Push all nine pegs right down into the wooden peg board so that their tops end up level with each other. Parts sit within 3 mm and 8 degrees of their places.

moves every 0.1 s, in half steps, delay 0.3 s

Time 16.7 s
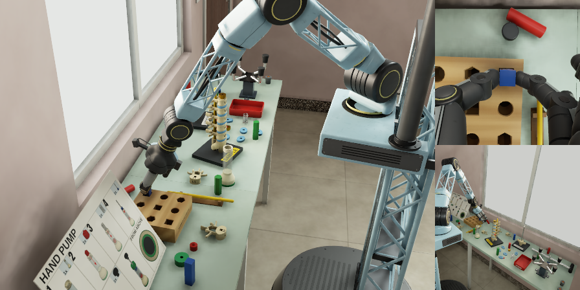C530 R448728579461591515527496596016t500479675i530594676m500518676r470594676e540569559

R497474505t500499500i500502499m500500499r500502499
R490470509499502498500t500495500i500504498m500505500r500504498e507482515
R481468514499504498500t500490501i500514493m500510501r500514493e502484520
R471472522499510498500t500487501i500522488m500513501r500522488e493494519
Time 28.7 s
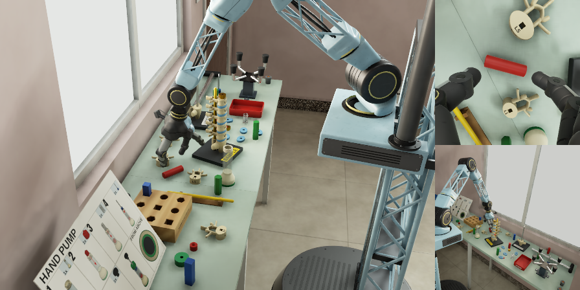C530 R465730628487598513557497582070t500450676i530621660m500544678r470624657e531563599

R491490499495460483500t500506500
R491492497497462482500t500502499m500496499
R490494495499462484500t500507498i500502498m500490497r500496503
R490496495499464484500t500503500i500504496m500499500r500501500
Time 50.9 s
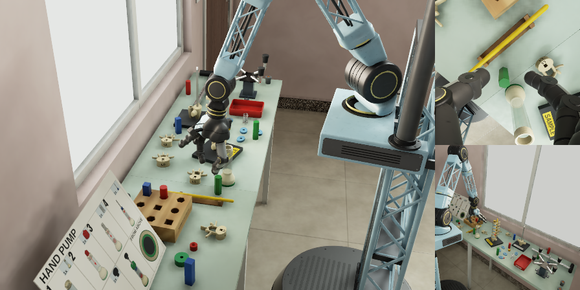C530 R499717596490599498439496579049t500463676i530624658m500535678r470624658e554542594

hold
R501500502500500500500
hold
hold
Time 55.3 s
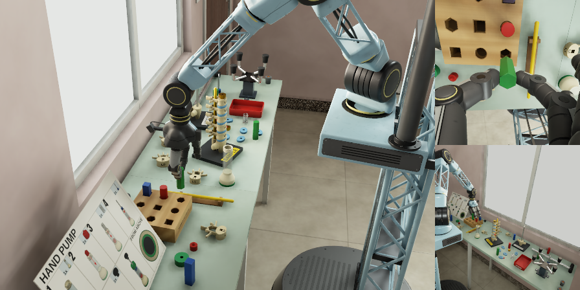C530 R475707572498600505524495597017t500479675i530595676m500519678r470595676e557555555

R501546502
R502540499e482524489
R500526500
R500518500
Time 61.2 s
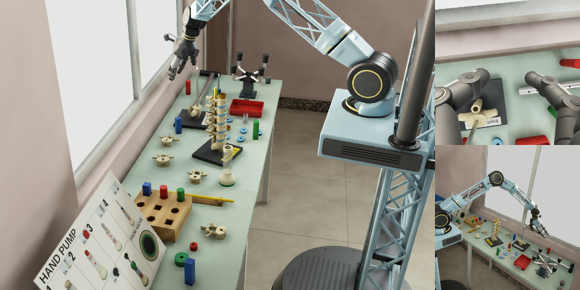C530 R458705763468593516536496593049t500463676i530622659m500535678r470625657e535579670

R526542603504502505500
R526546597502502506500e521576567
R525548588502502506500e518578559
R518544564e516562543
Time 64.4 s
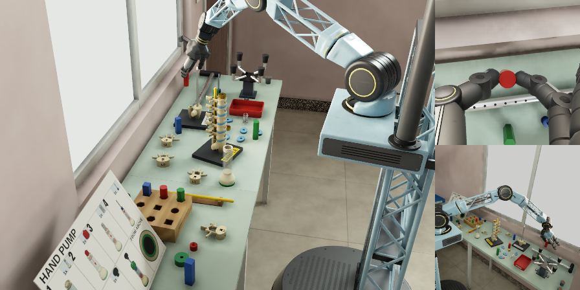C530 R467716794461590518534496594018t500478675i530605672m500519677r470602672e543595693

R483462392497488499500t500519492m500471487e502436439
R483466392499486498500e505440442
R483472392499486498500e508446445
R483474392498486501500e509450447
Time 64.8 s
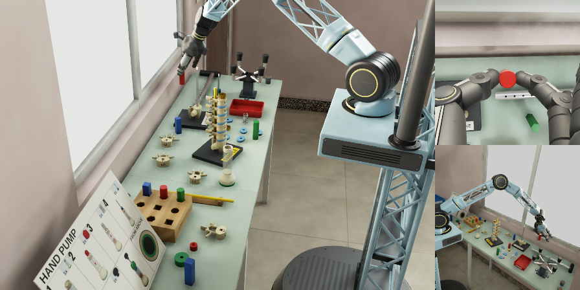C530 R463705772459590515526496597018t500478675i530605672m500519677r470596676e544578680

R480476389498486501500e509454449
R480476389499484498500
R483480390499484498500
R482482388497484499500
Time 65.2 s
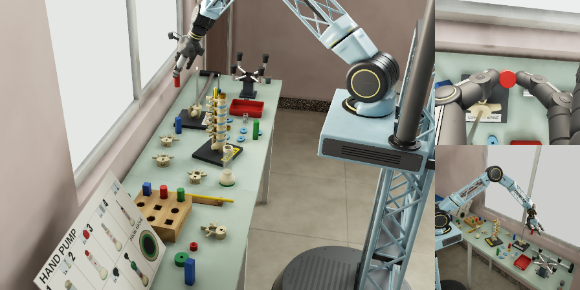C530 R460699749458590511516496599018t500478675i530605672m500519677r470595676e546566668

R483482390498486501500
R482484388500484500500
R482490388499484498500
R484492388497484499500
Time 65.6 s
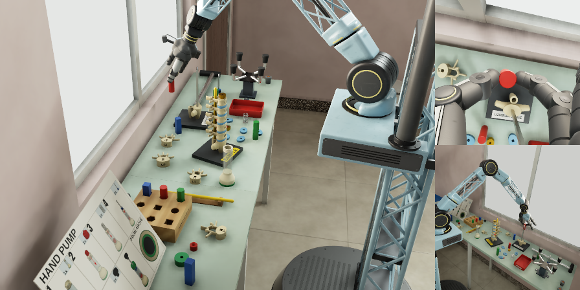C530 R456694725458590506505496600018t500478675i530605672m500519677r470595676e548557658

R484496388497484499500
R485496390500484500500
R486502387500484500500
R488502387498484501500
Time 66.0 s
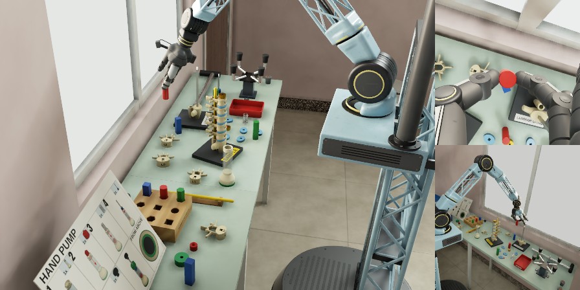C530 R452692701457590501494496600018t500478675i530605672m500519677r470595676e550551648

R488504388498484501500e498490459
R490506388499484498500e495492458
R490506386499484498500e498492461
R490506388500484500500e499494463
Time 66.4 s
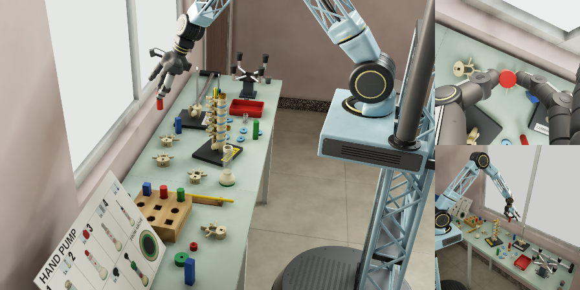C530 R448691677457590496482496598018t500478675i530605672m500519677r470595676e551547640

R490506388498484501500e497496463
R492508385498484501500
R492508387500484500500
R493506389500484500500
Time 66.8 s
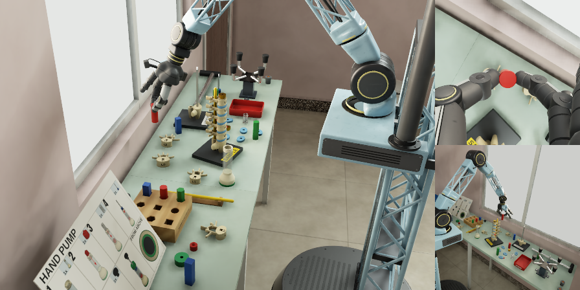C530 R446693653458590491471496596018t500478675i530605672m500519677r470595676e550546631

R492506387500486500500
R494508387498486501500
R494510387498486501500
R495510389500486500500
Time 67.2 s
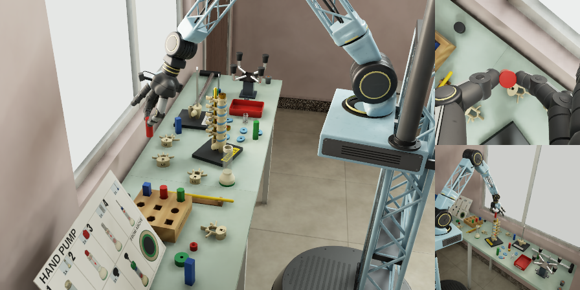C530 R444694629459590487460496592018t500478675i530605672m500519677r470595676e549545623

R492508387500486500500
R492508387500488500500
R493510389500488500500
R494512387500488500500
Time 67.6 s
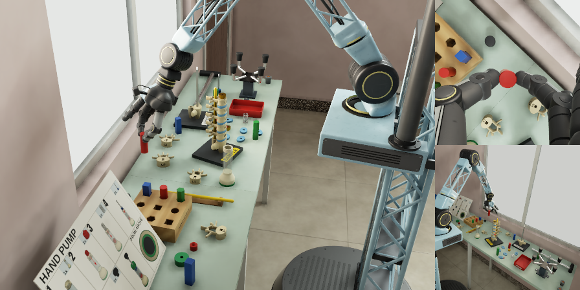C530 R443696605461590482451496587018t500478675i530605672m500519677r470595676e547546614

R494514387498488501500
R493514389498490501500
R494518393500490500500
R496522399500492500500
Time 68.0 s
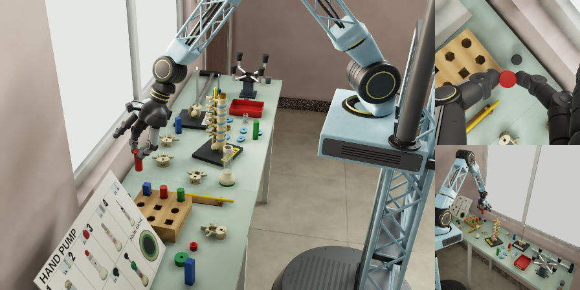C530 R441699581463591479443496582018t500478675i530605672m500519677r470595676e544549602

R496524426501494502500
R497522457
R500512481m500472487
R502504493498500501500
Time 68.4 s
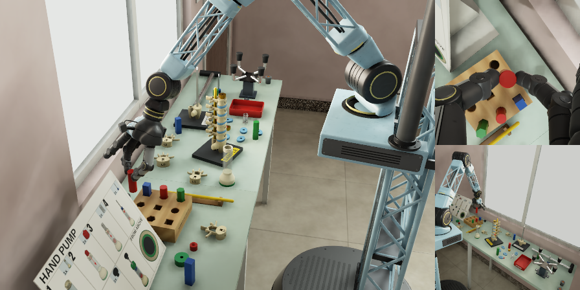C530 R440703558465591476438496578018t500478675i530605672m500519677r470595676e541554589

R501500502
hold
R501502502
R502516499
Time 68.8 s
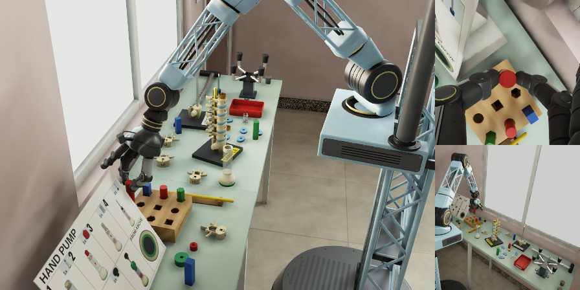C530 R439706551464590476437496577018t500478675i530605672m500519677r470595676e540556586

R504530501
R504546501
R504550501
R502542499
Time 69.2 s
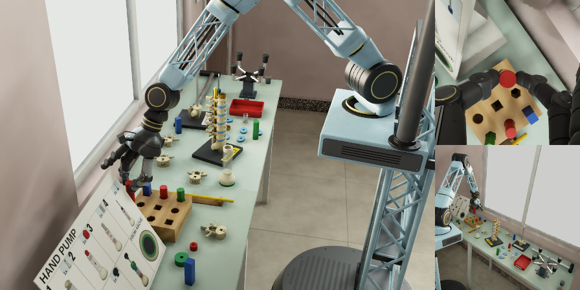C530 R440707552464590476437496577018t500478675i530605672m500519677r470595676e539557587

R500528500
R500520500
R500518500
R501524502
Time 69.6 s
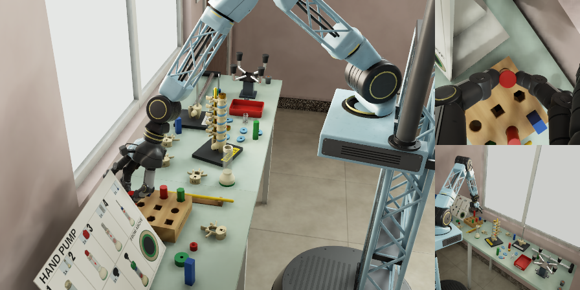C530 R440717552464590476437496577018t500478675i530605672m500519677r470595676e533562589

R501528502
R501534502502500499500
R500536500
R500530500
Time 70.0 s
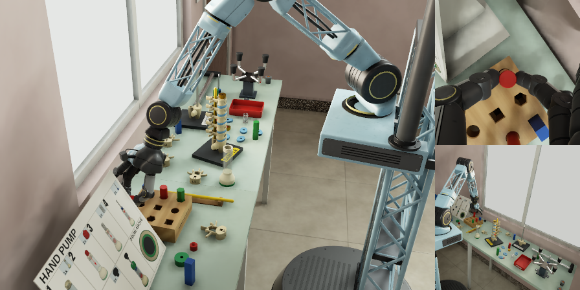C530 R440721552464590476437496577018t500478675i530605672m500519677r470595676e530565591

R501522502
R501514502
hold
R501510502500500500500t500520492m500470487
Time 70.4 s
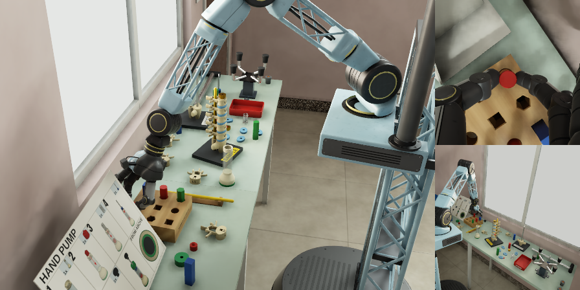C530 R440727552464590476437495577018t500478675i530605672m500520677r470595676e527569591

hold
hold
R501506502t500515494i500502499m500477491
R501500502t500505498i500501500m500492497
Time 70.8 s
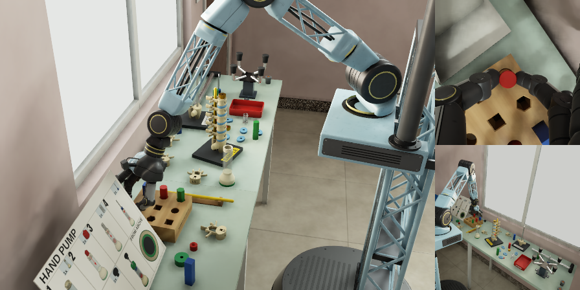C530 R440728552464590476437495577018t500478675i530605672m500520677r470595676e527569592

R501490502t500499500m500499500
R501476504m500501500
R504460511
R507452523t500500499m500501500
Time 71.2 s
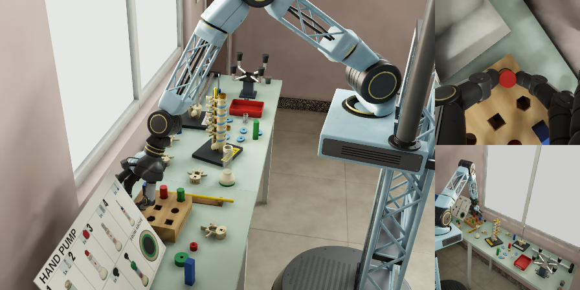C530 R440727552464590476437495577020t500477675i530606671m500520677r470595676e527569592

R512450551500502500500t500497500i500506496m500504500r500509496
R517450576t500492501i500512491m500508501r500517491
R522460598499504498500t500489501i500509493m500511500r500517490
R523476608499504498500t500489501i500513490m500511501r500516489
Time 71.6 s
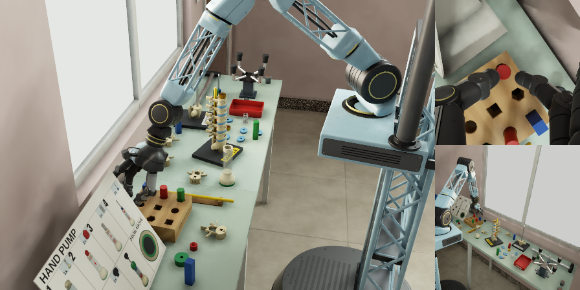C530 R441719555464590476437495577021t500476675i530605672m500521677r470595676e531564592

R524492610500504500500i500512491m500508500r500514489
R523500614502506499500t500495500i500510492r500511491
R523504614501506497500r500507494
R520504611499506498500i500505496r500504497
